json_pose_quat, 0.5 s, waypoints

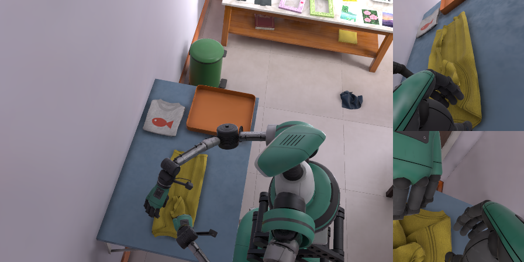R 595 151 78, 0 -1 -100, 33 94 0, 36, tips 15 21 124, 21 73 125, 4 72 126, -13 73 122, -28 75 109. L 467 208 60, 1 0 -100, -32 95 -1, 36, tips 15 -21 125, 21 -72 125, 4 -72 126, -12 -73 122, -28 -75 109. Base. Camera 347 861 1705, 9 -57 -81, -98 -21 4
{"right": {"position": [0.595, 0.151, 0.078], "rotation": [0.002, 0.166, 0.986, -0.003], "gripper": 0.036, "thumb": [0.015, 0.021, 0.124], "index": [0.021, 0.073, 0.125], "middle": [0.004, 0.072, 0.126], "ring": [-0.013, 0.073, 0.122], "little": [-0.028, 0.075, 0.109]}, "left": {"position": [0.467, 0.208, 0.060], "rotation": [0.003, -0.165, 0.986, -0.003], "gripper": 0.036, "thumb": [0.015, -0.021, 0.125], "index": [0.021, -0.072, 0.125], "middle": [0.004, -0.072, 0.126], "ring": [-0.012, -0.073, 0.122], "little": [-0.028, -0.075, 0.109]}, "base": [0.000, 0.000, 0.000]}

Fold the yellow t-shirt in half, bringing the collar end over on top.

{"right": {"position": [0.595, 0.208, 0.051], "rotation": [0.001, 0.127, 0.992, -0.003], "middle": [0.004, 0.072, 0.125], "little": [-0.027, 0.074, 0.109]}, "left": {"position": [0.466, 0.210, 0.052], "rotation": [0.001, -0.138, 0.990, -0.010], "middle": [0.004, -0.073, 0.125]}}
